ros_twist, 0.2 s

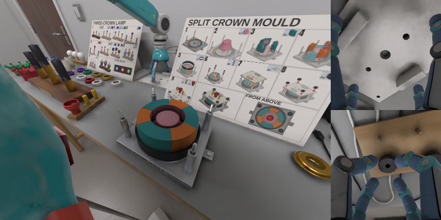R 477 -528 49, -1 -1 -100, -64 -76 1, 34, tips 0 -24 124, 25 0 123, 0 24 123, -24 0 123. L 552 466 33, 0 -1 -100, 20 -98 1, 126, tips 0 73 123, 73 0 123, 0 -72 124, -73 0 123. Base. Head 43 38. Camera 140 58 250, 58 53 -62, 68 -74 0

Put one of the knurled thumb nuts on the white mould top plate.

right_twist: {linear: {x: 0.000, y: 0.000, z: 0.000}, angular: {x: 0.00, y: 0.00, z: 0.00}}
right_gripper: {position: 0.034}
right_thumb: {thumb_x: 0.000, thumb_y: 0.000, thumb_z: 0.000}
right_index: {index_x: 0.000, index_y: 0.000, index_z: 0.000}
right_middle: {middle_x: 0.000, middle_y: 0.000, middle_z: 0.000}
right_ring: {ring_x: 0.000, ring_y: 0.000, ring_z: 0.000}
left_twist: {linear: {x: -0.001, y: 0.002, z: -0.050}, angular: {x: 0.00, y: 0.00, z: 0.00}}
left_gripper: {position: 0.126}
left_thumb: {thumb_x: 0.000, thumb_y: 0.000, thumb_z: 0.000}
left_index: {index_x: 0.000, index_y: 0.000, index_z: 0.000}
left_middle: {middle_x: 0.000, middle_y: 0.000, middle_z: 0.000}
left_ring: {ring_x: 0.000, ring_y: 0.000, ring_z: 0.000}
cmd_vel: {linear: {x: 0.000, y: 0.000}, angular: {z: 0.00}}
head: {pan: 0.00, tilt: 0.00}
